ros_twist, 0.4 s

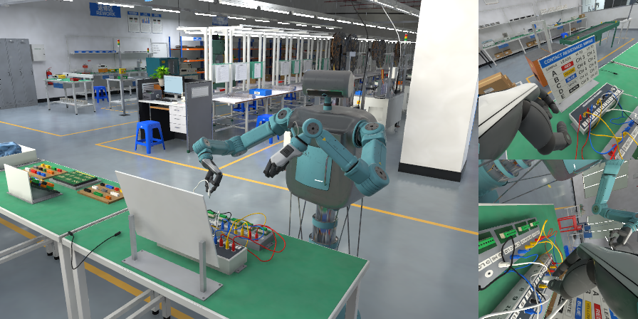R 530 -251 215, 53 21 -82, -31 95 4, 0, tips 16 37 123, 16 58 125, 7 45 63. L 520 131 383, -12 -45 -89, -99 -2 14, 11, tips 17 -29 106, 17 -65 108, 6 -43 74. Base. Camera 1469 1046 832, -62 -73 -28, -76 65 1

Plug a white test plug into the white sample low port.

right_twist: {linear: {x: 0.014, y: -0.023, z: -0.083}, angular: {x: 0.00, y: 0.01, z: 0.06}}
right_gripper: {position: 0.000}
right_thumb: {thumb_x: 0.000, thumb_y: 0.000, thumb_z: 0.000}
right_index: {index_x: 0.000, index_y: 0.000, index_z: 0.000}
right_middle: {middle_x: 0.000, middle_y: 0.000, middle_z: 0.000}
left_twist: {linear: {x: 0.000, y: 0.000, z: 0.000}, angular: {x: 0.00, y: 0.00, z: 0.00}}
left_gripper: {position: 0.011}
left_thumb: {thumb_x: 0.000, thumb_y: 0.000, thumb_z: 0.000}
left_index: {index_x: 0.000, index_y: 0.000, index_z: 0.000}
left_middle: {middle_x: 0.000, middle_y: 0.000, middle_z: 0.000}
cmd_vel: {linear: {x: 0.000, y: 0.000}, angular: {z: 0.000}}
